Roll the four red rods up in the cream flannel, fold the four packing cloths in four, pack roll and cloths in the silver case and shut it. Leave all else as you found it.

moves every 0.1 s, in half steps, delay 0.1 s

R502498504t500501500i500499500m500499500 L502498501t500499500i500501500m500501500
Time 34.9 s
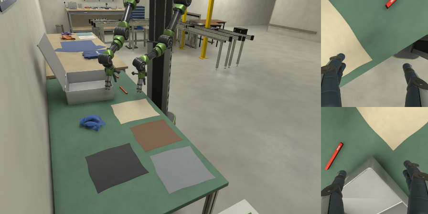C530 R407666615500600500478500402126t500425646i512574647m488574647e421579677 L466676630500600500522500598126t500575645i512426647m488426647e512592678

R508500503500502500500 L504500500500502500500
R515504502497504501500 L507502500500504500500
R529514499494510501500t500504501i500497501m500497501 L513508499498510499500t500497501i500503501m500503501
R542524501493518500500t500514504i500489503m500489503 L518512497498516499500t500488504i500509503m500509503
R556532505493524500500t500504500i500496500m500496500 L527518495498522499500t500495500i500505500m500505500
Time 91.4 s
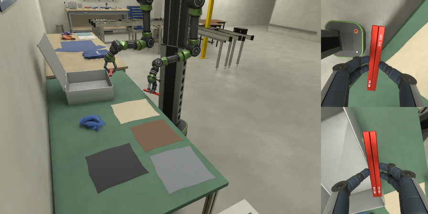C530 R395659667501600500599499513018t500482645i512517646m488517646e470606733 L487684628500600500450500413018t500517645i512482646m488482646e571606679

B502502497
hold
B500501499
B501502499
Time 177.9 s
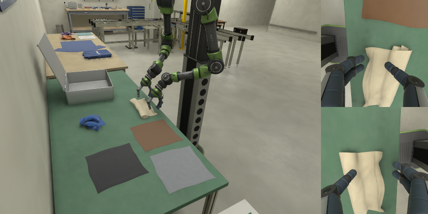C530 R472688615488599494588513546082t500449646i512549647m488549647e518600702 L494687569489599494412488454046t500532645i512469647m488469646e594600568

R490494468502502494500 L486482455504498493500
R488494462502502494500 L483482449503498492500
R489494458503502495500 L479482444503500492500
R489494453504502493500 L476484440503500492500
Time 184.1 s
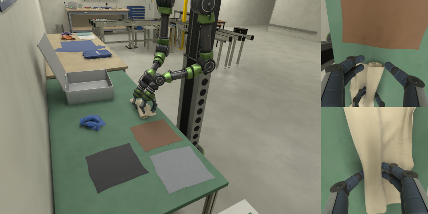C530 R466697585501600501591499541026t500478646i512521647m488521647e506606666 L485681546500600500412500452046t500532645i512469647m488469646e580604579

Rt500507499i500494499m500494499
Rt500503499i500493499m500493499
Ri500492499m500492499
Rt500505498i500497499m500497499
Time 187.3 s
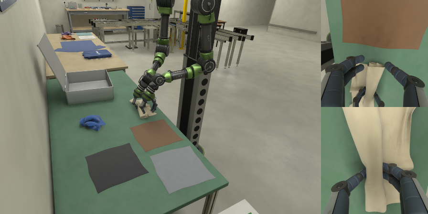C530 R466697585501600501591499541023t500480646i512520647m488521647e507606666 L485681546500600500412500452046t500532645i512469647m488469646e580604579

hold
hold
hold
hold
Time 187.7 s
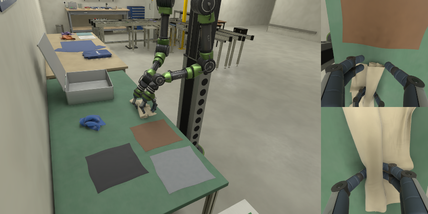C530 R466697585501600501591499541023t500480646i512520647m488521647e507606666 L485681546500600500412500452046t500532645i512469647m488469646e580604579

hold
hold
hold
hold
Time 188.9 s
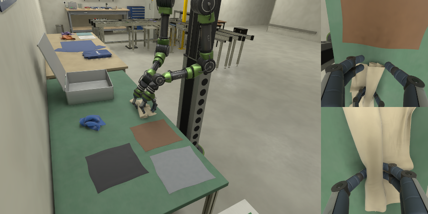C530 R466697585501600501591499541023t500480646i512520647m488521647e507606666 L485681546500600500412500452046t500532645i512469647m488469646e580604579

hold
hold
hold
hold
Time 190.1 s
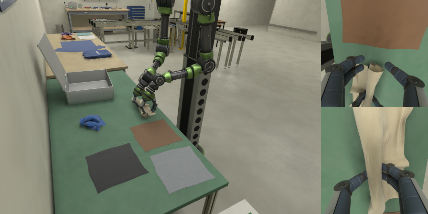C530 R466693585501600501591499541011t500487643i512515646m488516646e507607668 L485681546500600500412500452046t500532645i512469647m488469646e580604579

R492460505t500502500i500497499m500496499
R489454507t500504499i500496499
R486450510m500495499
R485448509500502500500t500506498i500495498m500494498
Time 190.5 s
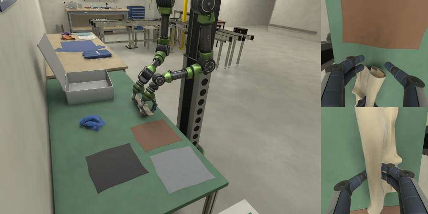C530 R464686586501600501591499541012t500487644i512515646m488516646e508607671 L485681546500600500412500452046t500532645i512469647m488469646e580604579

R484448511t500507498i500494498m500493498
R484450511t500508497i500493497m500492497
R484454511i500492497
R486460510t500509496i500491497m500491497
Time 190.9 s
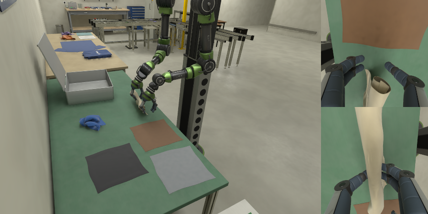C530 R461678587501600501592499540010t500487644i512515646m488516646e509607673 L485681546500600500412500452046t500532645i512469647m488469646e580604579

R490468508t500510496m500490497
R491476506
hold
hold
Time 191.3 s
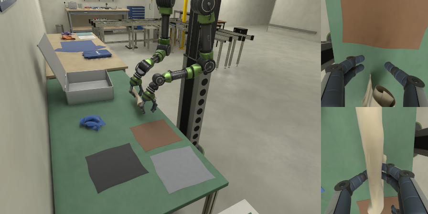C530 R459674588501600501592498540010t500488644i512515646m488515647e509606673 L485681546500600500412500452046t500532645i512469647m488469646e580604579

R502496501
hold
hold
Ri500490496
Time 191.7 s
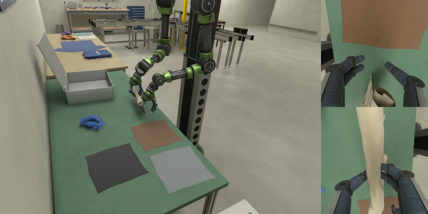C530 R459674588501600501592498540009t500489644i512515646m488515647e509606673 L485681546500600500412500452046t500532645i512469647m488469646e580604579

hold
hold
hold
hold
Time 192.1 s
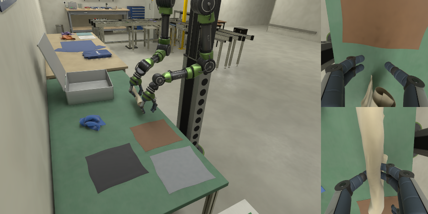C530 R459674588501600501592499540009t500489644i512515646m488515647e509606673 L485681546500600500412500452046t500532645i512469647m488469646e580604579

hold
hold
hold
hold
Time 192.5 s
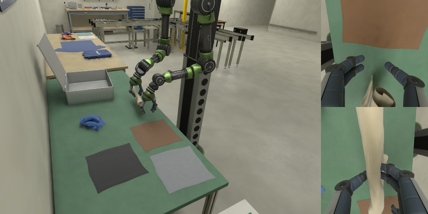C530 R459674588501600501592499540009t500489644i512515646m488515647e509606673 L485681546500600500412500452046t500532645i512469647m488469646e580604579

hold
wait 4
R497498508500502500500
R492498516
R482498532500504500500
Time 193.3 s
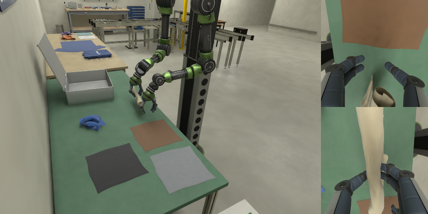C530 R459674589501600501592498540009t500489644i512515646m488515647e509606674 L485681546500600500412500452046t500532645i512469647m488469646e580604579

R472498544500506500500
R463498559500508500500
R456498569500510500500
R450498580500512500500
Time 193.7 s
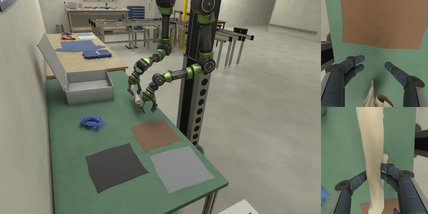C530 R454674596502600501593498537009t500489644i512515646m488515647e512606677 L485681546500600500412500452046t500532645i512469647m488469646e580604579

R446500586500512500500
R442500591501512498500
R440500592501512498500
R441500590501512498500
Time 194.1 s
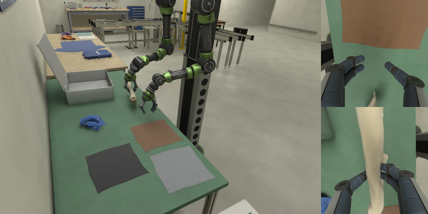C530 R444674610503600501595497530009t500489644i512515646m488515647e516606679 L485681546500600500412500452046t500532645i512469647m488469646e580604579

R443502587500512500500
R449502581500512500500
R455502576503510499500
R464502565503508499500
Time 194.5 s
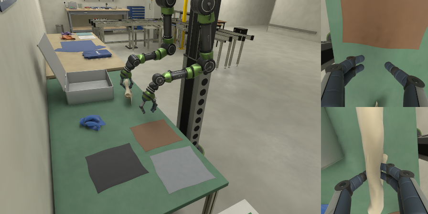C530 R434675624504600500597496524009t500489644i512515646m488515647e519606678 L485681546500600500412500452046t500532645i512469647m488469646e580604579

R471504550501506498500
R480506539501506498500
R487510532502504497500
R493518526502504494500
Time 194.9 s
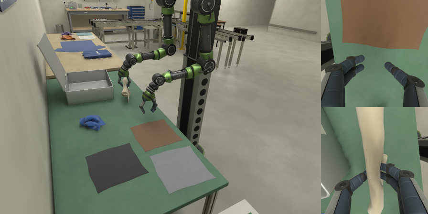C530 R429676632505600501598495520009t500489644i512515646m488515647e519606676 L485681546500600500412500452046t500532645i512469647m488469646e580604579

R498524522503502492500
R503526521502502489500
R508526517503500488500
R510524514503500488500
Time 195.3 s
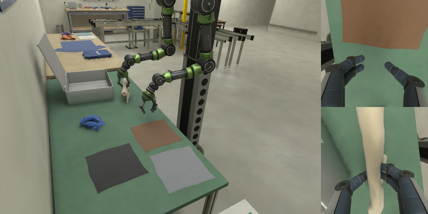C530 R429681636511599502598489518009t500489644i512515646m488515647e517606674 L485681546500600500412500452046t500532645i512469647m488469646e580604579

R514520509504500486500
R517518506502500485500
R522518507503500483500
R525518509503500481500
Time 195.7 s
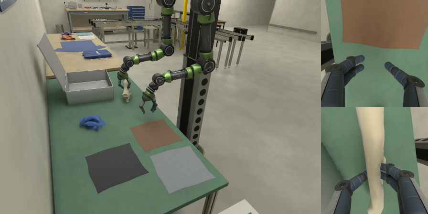C530 R431685638519598504596481518009t500489644i512515646m488514647e515606673 L485681546500600500412500452046t500532645i512469647m488469646e580604579

R526518507504500479500
R527516505504500479500i500491497
R527516505504500479500
R527514505503500481500
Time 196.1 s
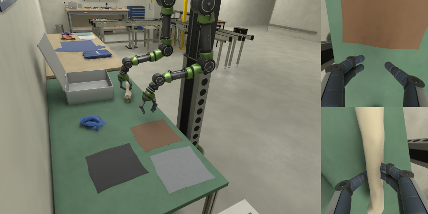C530 R436688639530595506594469518008t500489644i512515646m488514647e512606672 L485681546500600500412500452046t500532645i512469647m488469646e580604579

R524512503503500481500m500491496
R523512505503500481500
R523514505504500479500
R521514504504500479500
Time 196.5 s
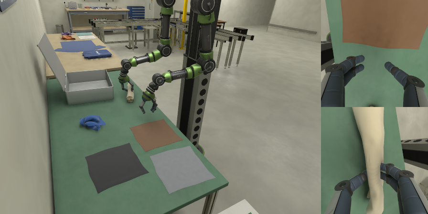C530 R440690640541591508589458517008t500488644i512514646m488514646e508607670 L485681546500600500412500452046t500532645i512469647m488469646e580604579

R521512504504500479500
R518510505505500482500
R518510505503500483500
R515506502501500487500
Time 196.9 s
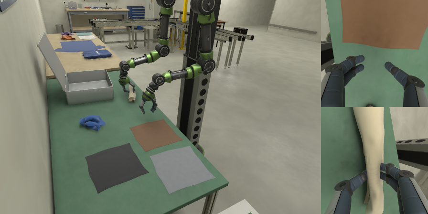C530 R443693640551585510584448516008t500488644i512514646m488514646e504606668 L485681546500600500412500452046t500532645i512469647m488469646e580604579

R512506503502500489500
R506502502
hold
hold
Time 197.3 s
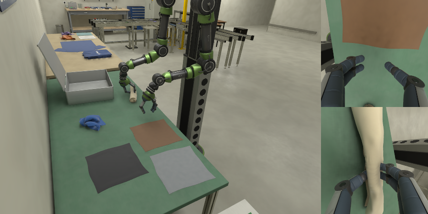C530 R445694641556582511581443515008t500488644i512514646m488514646e502606668 L485681546500600500412500452046t500532645i512469647m488469646e580604579

hold
R502500501
hold
R500502500
R500504500m500492497
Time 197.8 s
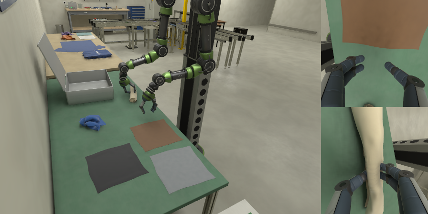C530 R445694641556582511581443515008t500488644i512514646m488514646e502606668 L485681546500600500412500452046t500532645i512469647m488469646e580604579

Rt500499500i500500499m500501499
R500500500499500502500t500480502i500518501m500518501
R498498499t500467502i500530501m500530501
R497496501500500504500t500467500i500529500m500529500
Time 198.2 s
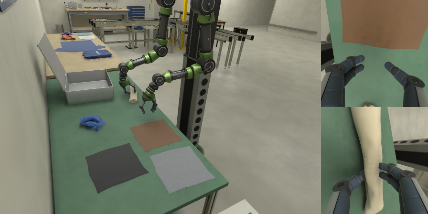C530 R445695641556582510581443515034t500476645i512527647m488527647e502606668 L485681546500600500412500452046t500532645i512469647m488469646e580604579

R497498501498500506500t500470499
R497504501497500508500t500471499i500508499m500508499
R496506500497500508500t500472499 L499500502
R496506500499500509500t500472499
